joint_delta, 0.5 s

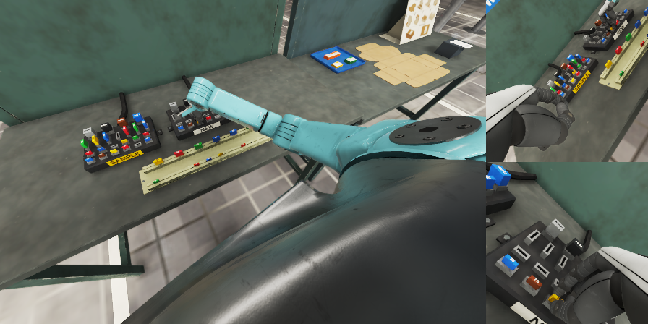R joints 49 22 -40 83 13 -77 45, 623 -210 60, 7 -3 -100, 98 -20 7, 1, tips 19 39 123, 25 58 127, 6 51 124. L joints 78 93 -61 139 85 -63 25, 365 302 238, 0 0 -100, -91 42 0, 0, tips 33 -78 95, 29 -110 121, 6 -40 64. Torso joints 345. Base. Camera 111 -43 527, 43 -33 -84, -61 -80 0

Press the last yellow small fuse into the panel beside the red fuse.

R413574509738506386550514t497494501i499504499m500511501 L498501498500498503499500t500500500i500501500m500500500 T501 B500500500
